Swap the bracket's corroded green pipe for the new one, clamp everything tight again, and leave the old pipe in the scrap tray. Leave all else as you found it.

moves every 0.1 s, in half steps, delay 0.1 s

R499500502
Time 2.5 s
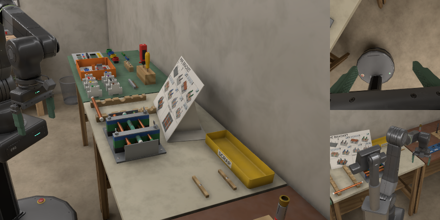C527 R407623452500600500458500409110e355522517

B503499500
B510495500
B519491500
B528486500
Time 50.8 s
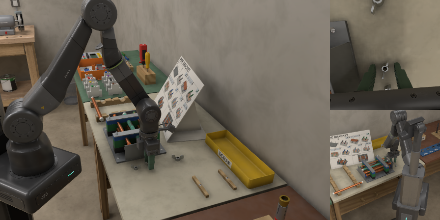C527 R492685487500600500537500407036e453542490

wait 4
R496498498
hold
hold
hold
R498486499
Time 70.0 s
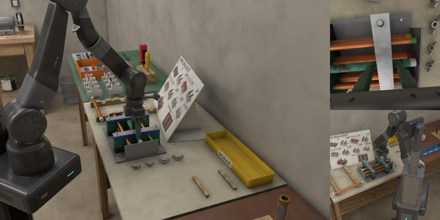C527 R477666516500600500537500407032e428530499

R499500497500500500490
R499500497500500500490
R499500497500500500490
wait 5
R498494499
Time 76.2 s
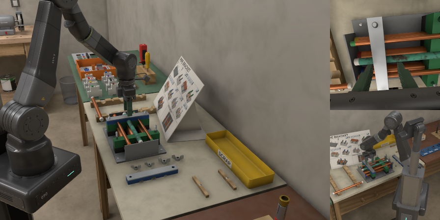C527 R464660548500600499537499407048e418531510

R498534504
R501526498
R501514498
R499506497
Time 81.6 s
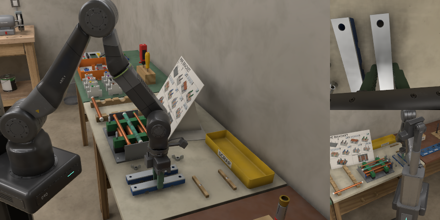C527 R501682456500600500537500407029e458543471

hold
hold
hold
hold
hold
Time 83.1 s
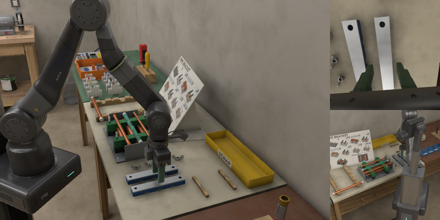C527 R501669457500600500534500406045e446534471

R477434553500548500500
R470452570500560500500
R464472582500566500500
R461486590502566501500
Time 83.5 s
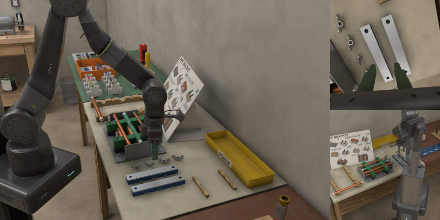C527 R496657468500600500502500400035e435529475

R461494594502566501500
R461498594502568501500
R461500594501568498500
R459500593501566498500
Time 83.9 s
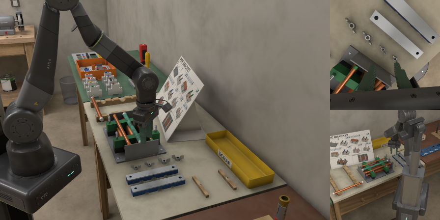C527 R488655489500600499453500412035e428527483

R461500594502566501500
R461500592502566501500
R461500592502554501500
R461502592503540499500
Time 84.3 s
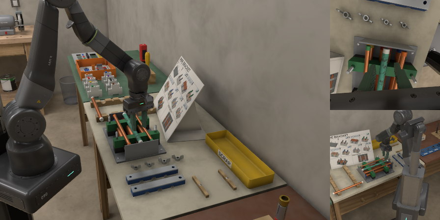C527 R478656513500600499413500450035e422526493

R465508585503522499500
R469512572
R480514548
R489514524
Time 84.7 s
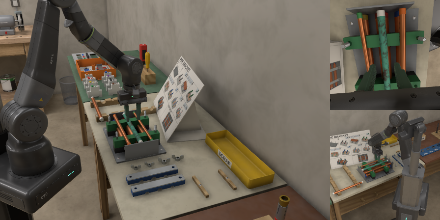C527 R471658531501600499407500463035e420528501

R496510509
hold
hold
hold
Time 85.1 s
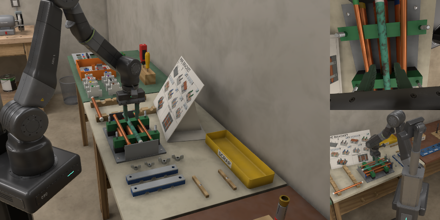C527 R471659533500600500407500463035e420529502

hold
hold
R501498498
hold
R501500498
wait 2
R499506497
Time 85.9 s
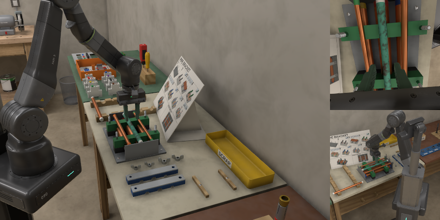C527 R471659533500600500407500463035e421529502

R499516497
R499530497
R499540497
R499538497
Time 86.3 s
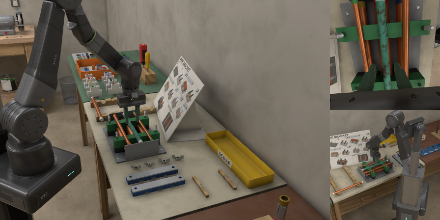C527 R471663533500600500407500463035e423530505

R499528497
R499518497
R499512497
R498506499
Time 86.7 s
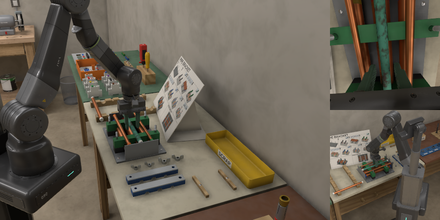C527 R471670532500600500407500463035e427534509

hold
hold
R499498497500500500464
hold
hold
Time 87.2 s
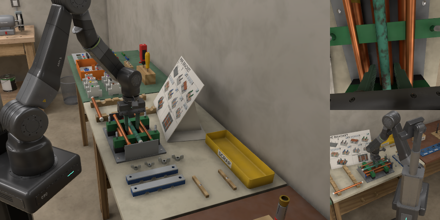C527 R471671532500600500407500463035e427534509

hold
hold
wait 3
R500492500
R500484500
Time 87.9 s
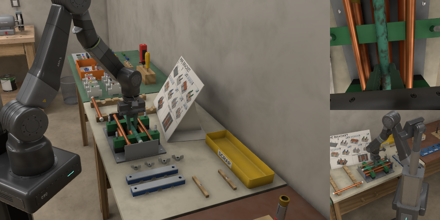C527 R471670532500600500407500463017e427534509

R499472497
R500462496
R505450494
R511446485
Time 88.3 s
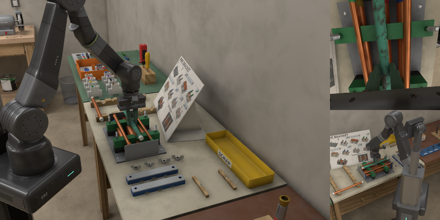C527 R471664532500600500407500463017e424531506

R529446467
R547452451
R562464438
R569474433500502500500
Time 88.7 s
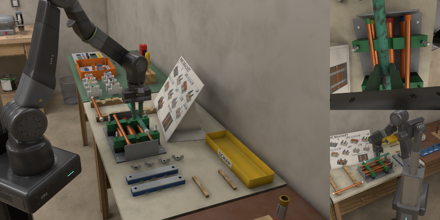C527 R479653524500600500407500463017e421527497

R570484429
R571490427
R574492426
R573492428
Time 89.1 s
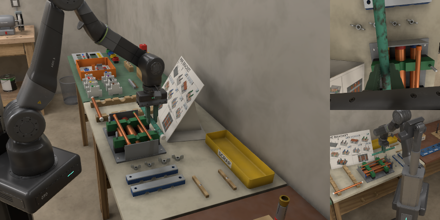C527 R497650506500600500407500463017e431529490

R577492434
R582494441
R587494450
R591492461
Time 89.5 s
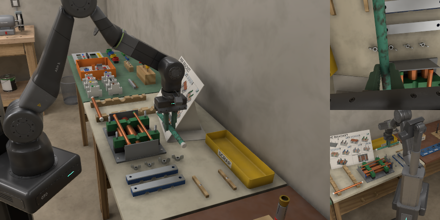C527 R516649493500600500407500463017e442534486

R595492471498502499500
R597492481
R597492495
R598492503
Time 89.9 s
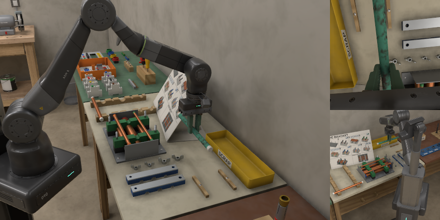C527 R535647489499600499407499464017e453541485

R598492512501500498500
R596492516
R588494514
R576494511
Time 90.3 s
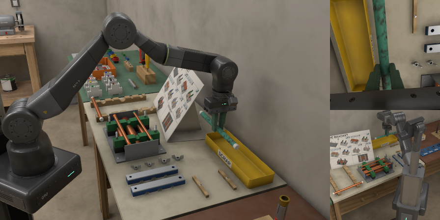C527 R560646492499600500407499464017e471559488

R556492508
R532494506501502498500
R513496501
hold
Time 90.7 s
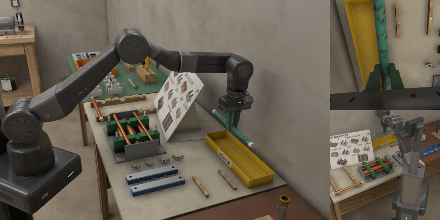C527 R569646493500600500406500465017e478568489

hold
R497496501
hold
R498500499
R502508501
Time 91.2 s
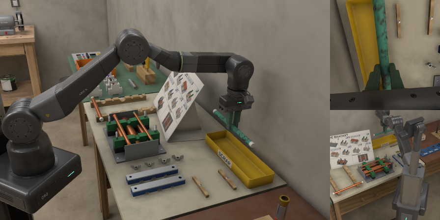C527 R569646494500600500406500465017e478568489

R509520504500498500500
R518540508
R524560511
R520578509
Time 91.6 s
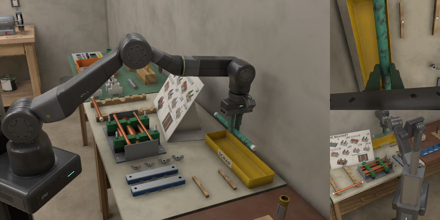C527 R572653495500600500407500464017e482577490

R515588507501498498500
R507588503
R502584501
R498568499
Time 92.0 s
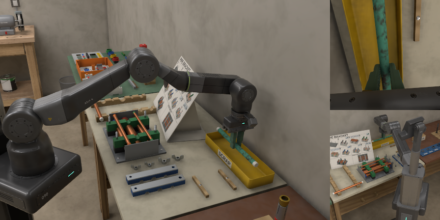C527 R575673496500600500407500463017e487588492

R496548498
R496528498
R496516498
R498506499
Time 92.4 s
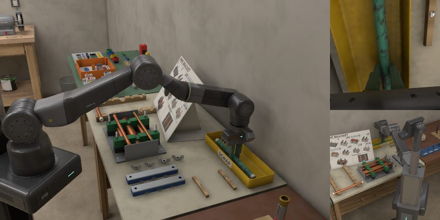C527 R575683496500600500407500463017e488591492

R498502499500500500512
hold
hold
hold
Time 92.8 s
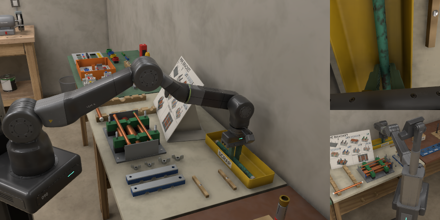C527 R575684496500600500407500463027e489592492

hold
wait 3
R494498499
hold
hold
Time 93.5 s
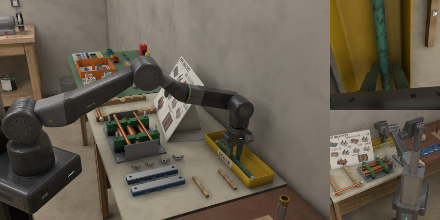C527 R575684496500600500407500463029e488591492

hold
R498484499
R498466499
R498440499
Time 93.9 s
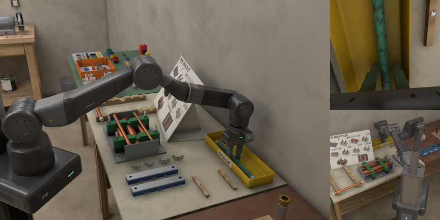C527 R575681496500600500407500463029e488590492

R494420499500500500519
R484410497
R469412495
R446424493
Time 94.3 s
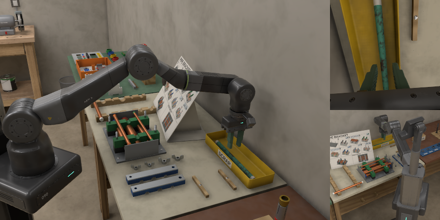C527 R572663496500600500407500463029e483577491

R425440490
R408460488
R398476486
R392488485
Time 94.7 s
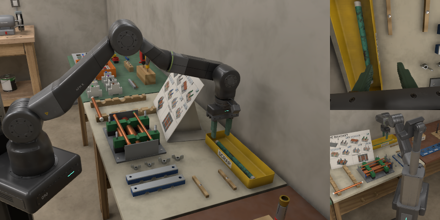C527 R553654494501600500407501463048e468556489

R391494487
R391498487
R391498487
R391498493
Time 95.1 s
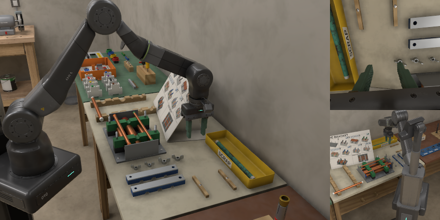C527 R529653491501600500407501463048e453541486

R391498502
R394498515
R397498527
R403498543
